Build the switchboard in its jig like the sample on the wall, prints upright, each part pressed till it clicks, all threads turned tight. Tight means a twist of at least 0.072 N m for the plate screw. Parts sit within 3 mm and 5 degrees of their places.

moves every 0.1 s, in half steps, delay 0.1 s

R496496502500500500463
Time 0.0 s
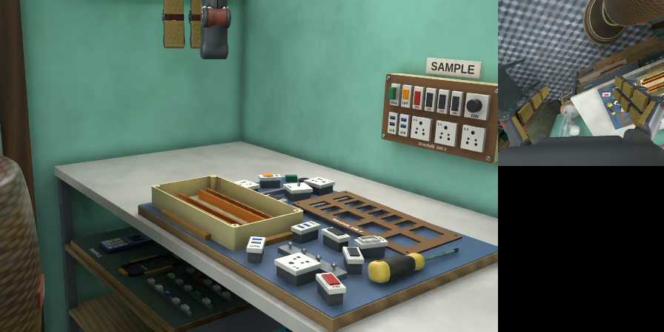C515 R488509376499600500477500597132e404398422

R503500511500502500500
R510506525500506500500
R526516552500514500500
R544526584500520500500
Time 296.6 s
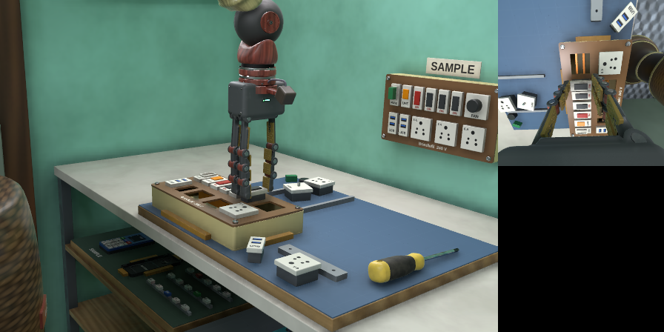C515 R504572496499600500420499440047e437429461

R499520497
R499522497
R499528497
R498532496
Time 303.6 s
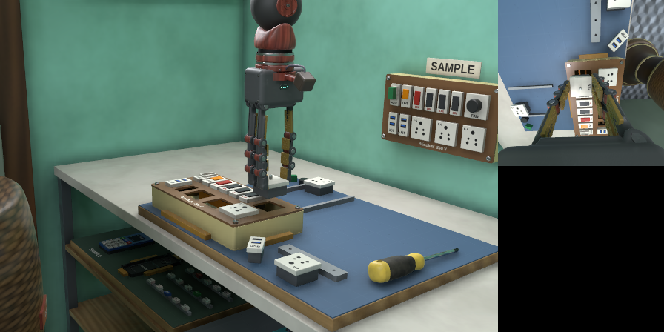C515 R510565486500600500419500441047e437426455

hold
hold
hold
R498510496
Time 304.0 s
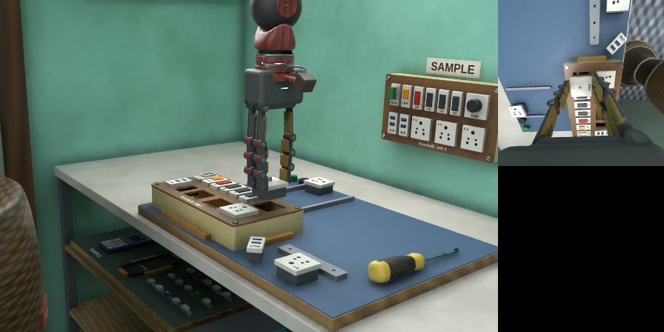C515 R511566486500600500419500441047e437426455

R499524497499498502500
R499528497
R501522498
R498516499
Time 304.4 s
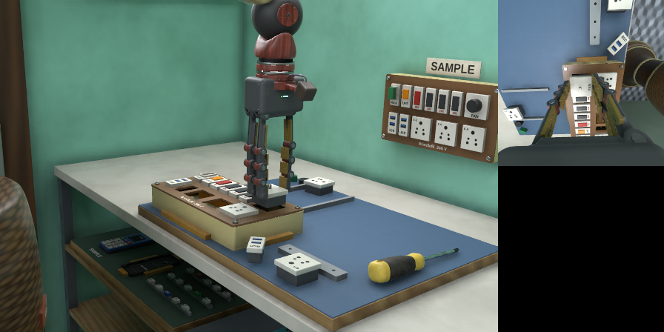C515 R511570486499600500420499440047e440428456

R497516498
R498522496501500498500
R499520497
R499512497
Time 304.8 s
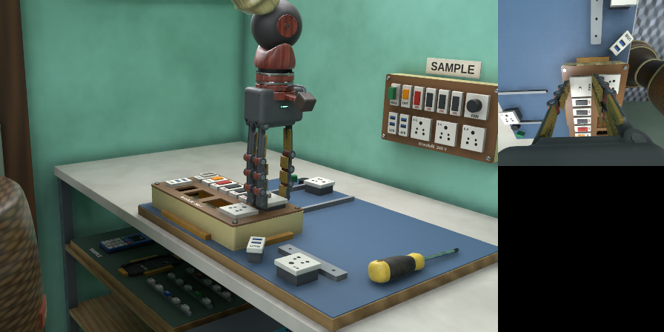C515 R511574486499600500420500440047e442431457

R499512497
R499518497
R499524497
hold
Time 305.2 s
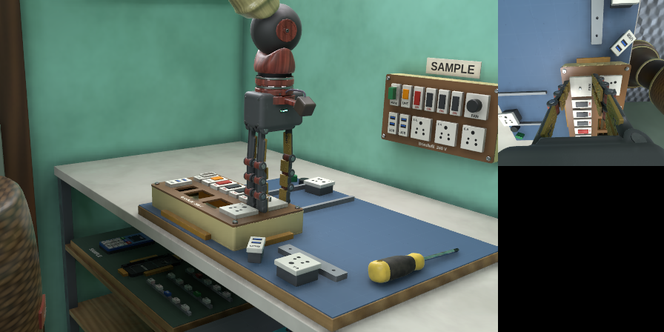C515 R511575486500600500420500440047e442431457

hold
R499522497
hold
hold
R499508497
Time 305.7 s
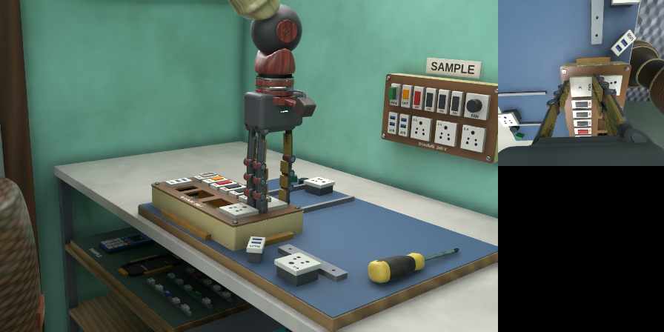C515 R511575486499600500420500440047e443432457

R499496497500500500510
R499494497500500500505
hold
hold
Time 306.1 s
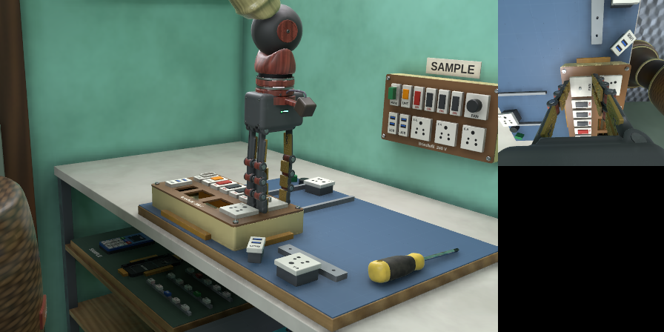C515 R511575486499600500420500440047e442431457

R497490498
R495470497
R495450492500496500500
R493442477500484500503
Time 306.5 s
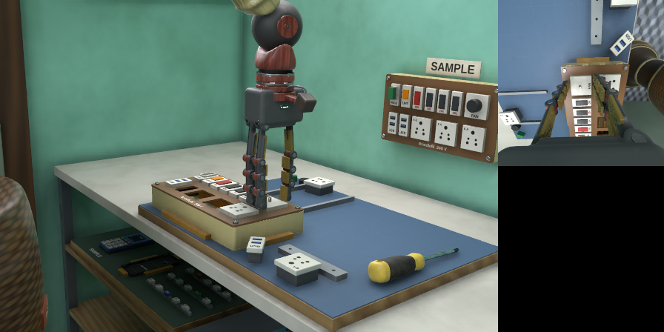C515 R511570486500600500420500440052e439428456

R491452454500468500500
R487480423500446500500
R485506401499428497500
R478530392498422499500
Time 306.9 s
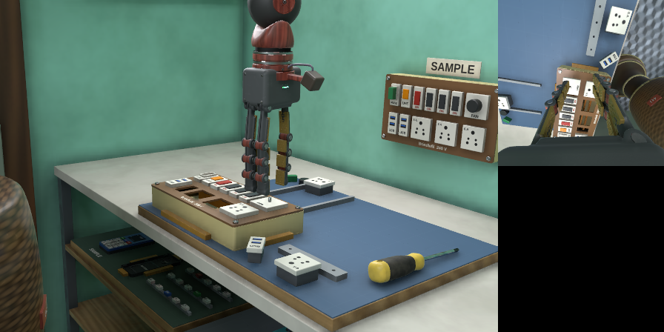C515 R509565475500600500439500420052e435424451

R480536400498426499500
R486532425498444499500
R492522452498464499500
R496508476498482499500
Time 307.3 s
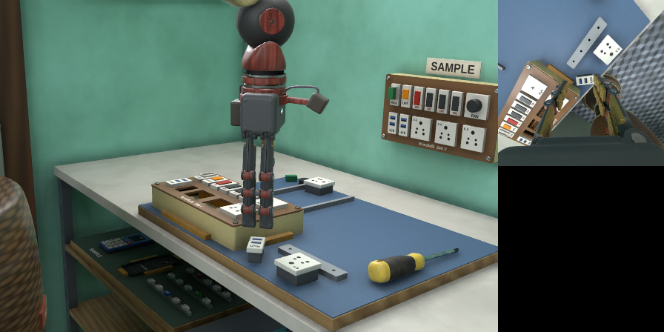C515 R506572457500600501483501402055e435425443

hold
hold
hold
R499520502499500502500
